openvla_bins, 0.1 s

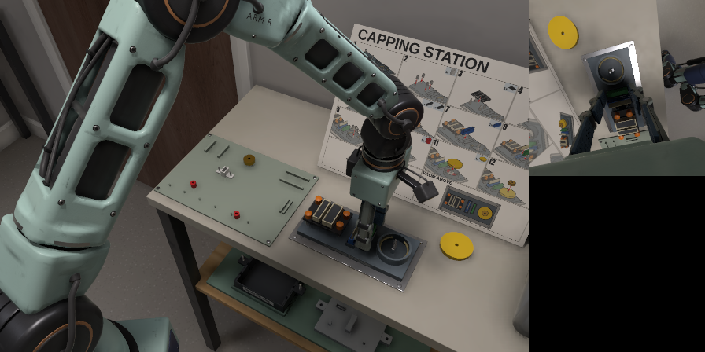R 191 92 876, 7 66 74, -53 66 -54, 51. Base. Camera 775, -6 -67 -74

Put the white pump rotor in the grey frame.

120 120 127 128 128 128 94 128 128 128
